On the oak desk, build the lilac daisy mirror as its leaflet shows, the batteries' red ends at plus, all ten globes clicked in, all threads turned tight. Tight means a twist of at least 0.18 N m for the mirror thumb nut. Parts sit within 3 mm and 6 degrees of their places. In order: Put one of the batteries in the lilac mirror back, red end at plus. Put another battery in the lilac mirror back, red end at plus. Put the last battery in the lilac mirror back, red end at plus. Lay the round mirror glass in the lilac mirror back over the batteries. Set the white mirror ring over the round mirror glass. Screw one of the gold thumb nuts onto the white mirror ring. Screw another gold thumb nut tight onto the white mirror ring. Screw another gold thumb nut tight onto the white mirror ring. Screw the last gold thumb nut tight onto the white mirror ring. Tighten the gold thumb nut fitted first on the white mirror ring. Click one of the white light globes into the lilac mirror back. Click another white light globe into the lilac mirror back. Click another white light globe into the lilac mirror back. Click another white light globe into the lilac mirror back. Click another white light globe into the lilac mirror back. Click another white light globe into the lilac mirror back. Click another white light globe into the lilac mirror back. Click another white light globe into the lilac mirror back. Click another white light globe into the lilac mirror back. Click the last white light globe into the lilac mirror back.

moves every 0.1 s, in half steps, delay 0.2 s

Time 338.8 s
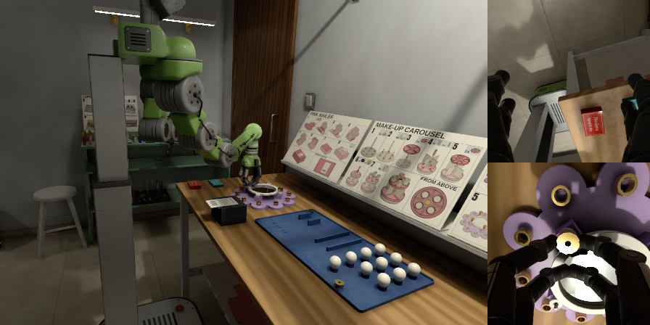C515 R513618605500600500584500555019t518482646i518517646m482505642r482495642e478566536 L417596676500600500599500510126t518574647i518426647m482426647r482574647e412556602

Rt500520491i499470485m500484492r500516492
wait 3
R500494497501496502500t500510496i500484494m500492496r500508496
R502494499501492502500t500499500i500499500m500499500r500501500
R502494499500482500500i500501500m500501500r500499500
R503496500500468500500t500499500i500502500m500501500r500499500
R505498506500434500500t500499500i500502500m500502500r500498500
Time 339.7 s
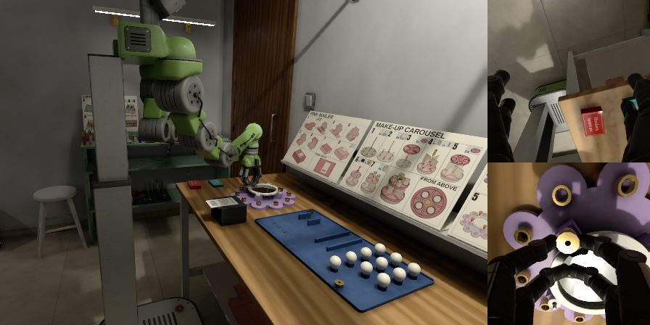C515 R513618605500600500582500557021t518481646i518518647m482506642r482494642e478565537 L417596676500600500599500510126t518574647i518426647m482426647r482574647e412556602

R507500510500400500500t500498500i500502500m500502500r500498500
R507500512500382500500t500497500i500503500m500503500r500497500
R504500515500378500500
R499498516500380500500t500499500m500509502r500491502
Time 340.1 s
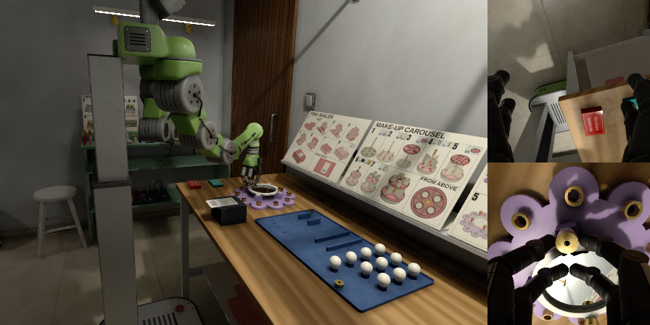C515 R514617607500600500550500587026t519478647i518520647m482508643r482492643e479563538 L417596676500600500599500510126t518574647i518426647m482426647r482574647e412556602

R495500514500380500500t500501500m500511503r500489503
R491498514503380500500t500501500m500510503r500490503
R488498511501378502500m500507502r500493502
R484498509500378500500
